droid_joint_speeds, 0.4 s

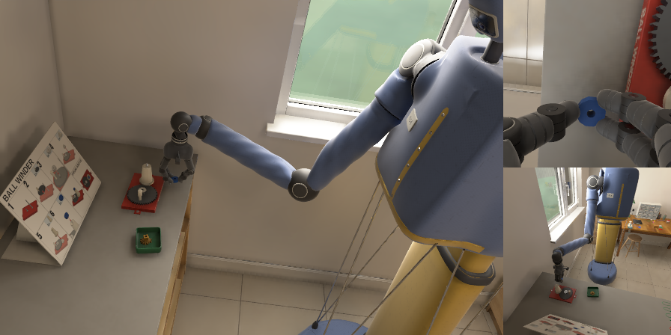R joints 26 -1 29 83 -46 -108 19, 806 -416 51, 3 -1 -100, 100 -1 3, 16, tips 0 -19 176, 15 19 178, -15 20 178. Torso joints 885. Base. Camera 724 1002 1237, -11 -78 -61, -99 3 14

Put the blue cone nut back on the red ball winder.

[0.15, -0.23, 0.39, 0.21, -0.69, -0.19, -1.54, 0.99, 0.000, 0.000, 0.000, 0.000, 0.000, 0.000, 0.000, 0.000, 0.000, 0.001, 0.000, 0.000, 0.000]
